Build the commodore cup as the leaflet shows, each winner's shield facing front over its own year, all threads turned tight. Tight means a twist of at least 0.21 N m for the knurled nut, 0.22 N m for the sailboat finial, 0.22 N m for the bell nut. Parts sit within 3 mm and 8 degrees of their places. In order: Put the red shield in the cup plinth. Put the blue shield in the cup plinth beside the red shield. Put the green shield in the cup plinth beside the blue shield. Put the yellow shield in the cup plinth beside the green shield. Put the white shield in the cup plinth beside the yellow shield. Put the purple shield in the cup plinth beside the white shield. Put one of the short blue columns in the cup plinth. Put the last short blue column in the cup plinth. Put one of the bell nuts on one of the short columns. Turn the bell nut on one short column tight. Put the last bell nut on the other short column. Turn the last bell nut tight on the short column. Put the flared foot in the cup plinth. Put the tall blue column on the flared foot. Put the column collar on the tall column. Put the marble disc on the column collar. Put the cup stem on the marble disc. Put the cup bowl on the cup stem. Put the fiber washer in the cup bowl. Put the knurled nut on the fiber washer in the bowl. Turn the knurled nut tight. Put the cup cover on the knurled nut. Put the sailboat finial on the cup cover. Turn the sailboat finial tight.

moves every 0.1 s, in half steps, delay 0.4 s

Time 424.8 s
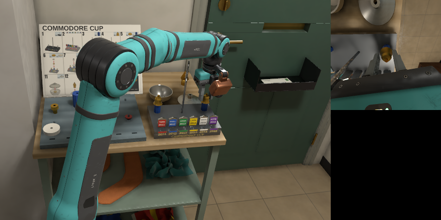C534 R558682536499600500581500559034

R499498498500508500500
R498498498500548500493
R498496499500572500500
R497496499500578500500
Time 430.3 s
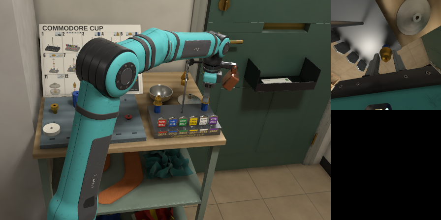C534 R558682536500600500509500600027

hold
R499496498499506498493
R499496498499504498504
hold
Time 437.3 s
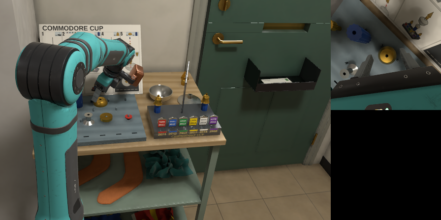C534 R452691541462591515536500593072

R500530498
hold
hold
hold
R500498500500500500460
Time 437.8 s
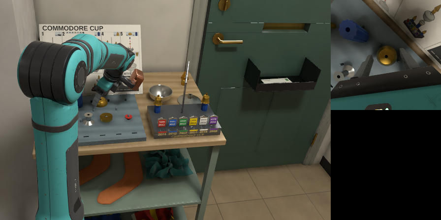C534 R452698541462591515536500593072

R500498500500500500460
R500498498500500500460
R500498498500500500490
R500498498500500500490
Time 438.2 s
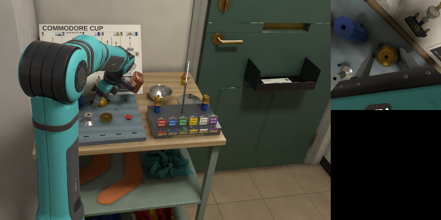C534 R452698541462591515536500593071

R500498498500500500490
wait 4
R500474498
R506448496
R528412494
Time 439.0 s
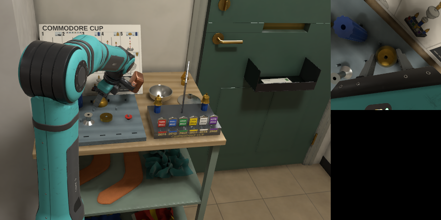C534 R452698541462591515536500593054

R555390487
R577376484
R589370481500502500500
R591370481
R593370481
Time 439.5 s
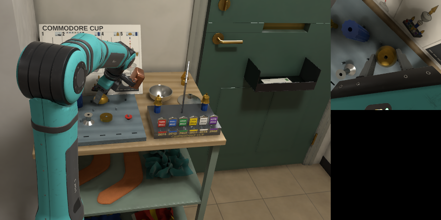C534 R454690541462591515536500593054

R593370482
R593370482
R593370482
R595372480
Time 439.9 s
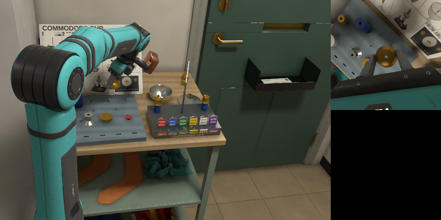C534 R468669538462591515537500593054

R599384478
R607400479500502500500
R619426477
R631448475
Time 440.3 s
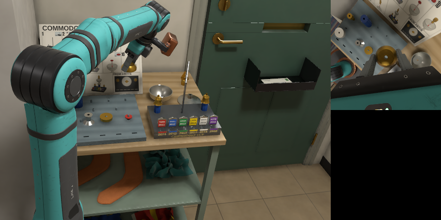C534 R484648535462591515537500593054

R643470473
R651486471
R653496470
R649502470
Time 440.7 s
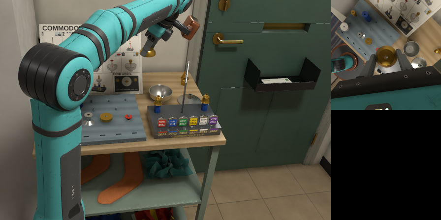C534 R502632532462591516538500593054

R623512476
R591520481
R552518488
hold
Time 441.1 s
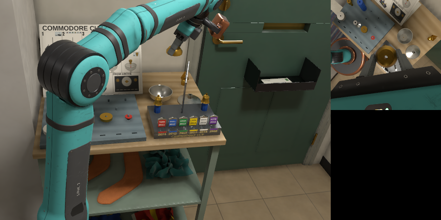C534 R527630527462591516538500593054

hold
hold
hold
R484502505
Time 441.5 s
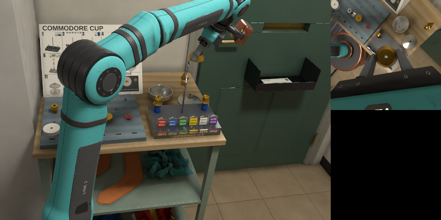C534 R542633525462591516537500593054

R468504513
R455508518
R453508518
R468506511500502500500
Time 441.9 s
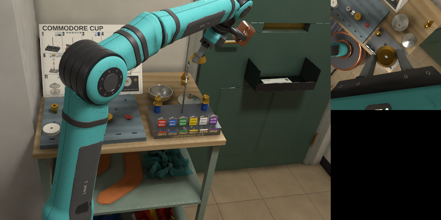C534 R542633525462591516538500593054

R482506505
R492512500
R498518498500500500500
R498516498
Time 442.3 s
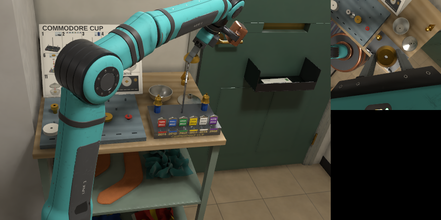C534 R535635528462591515538500593054

hold
hold
hold
hold
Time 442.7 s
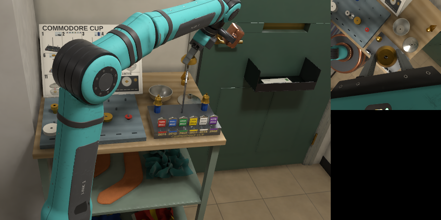C534 R534638528462591515538500592054

hold
hold
R496496498
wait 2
R498534498
R498574498
R498606498
R498616498
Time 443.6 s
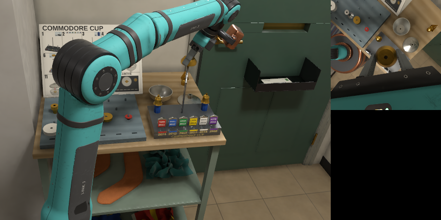C534 R534638528463591515538500592054

R498616498
R498616498
R498616498
R498616498
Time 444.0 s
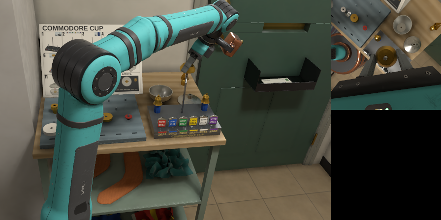C534 R534650528462591515538500593053

R498614498
R498610498
R498596498
R498578498
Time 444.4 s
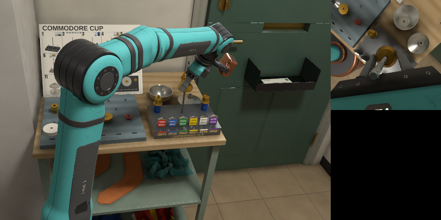C534 R534670528462591515538500593053

R498552498
R498528498
R498510498
hold
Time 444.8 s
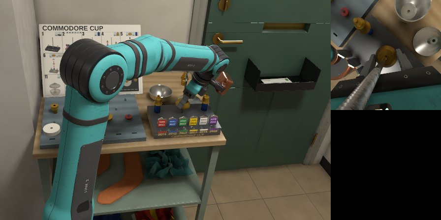C534 R534688528462591515538500592053

hold
R498500498500500500518
hold
hold
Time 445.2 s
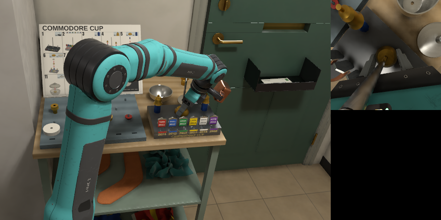C534 R534694528463591516538500593053

hold
R500492498
R504472496
R516450493
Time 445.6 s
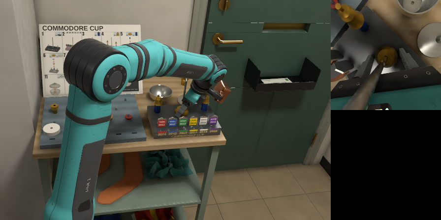C534 R534694528463591516538500593071

R543444485
R569450476500500500495
R571452464
R557440451502500502487
R511424442
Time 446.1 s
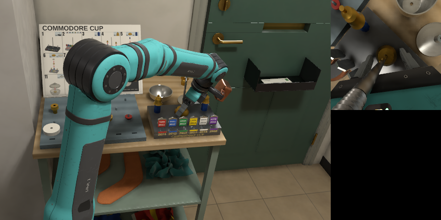C534 R536690528463591516538500592071

R469416435
R422432439
R392460446
R367492460
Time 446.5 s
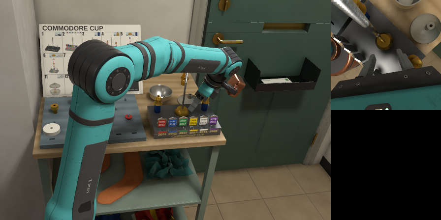C534 R547681522463591515538500592053

R353510466
R347520469
R345522471
R347524478
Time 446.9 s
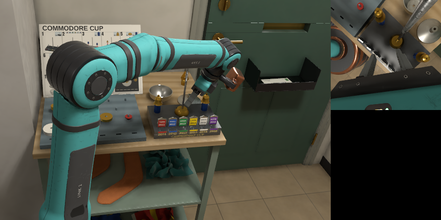C534 R534671512463591516538500592053

R350526490
R357528518
R362526546
R361518562
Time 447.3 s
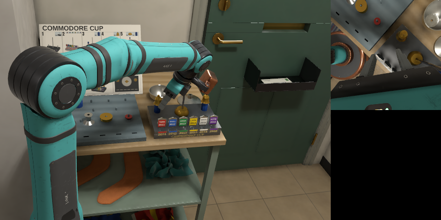C534 R510675508463592515538500592053

R359508566
R355498563
R353492561
R351490559
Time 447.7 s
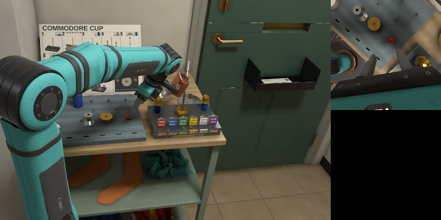C534 R486679511463592515538500592053

R351490558
R351490558
R357492557
R381504548
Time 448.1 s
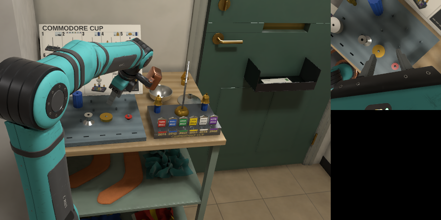C534 R463680521463592515538500592053

R412514536
R449514521
hold
hold
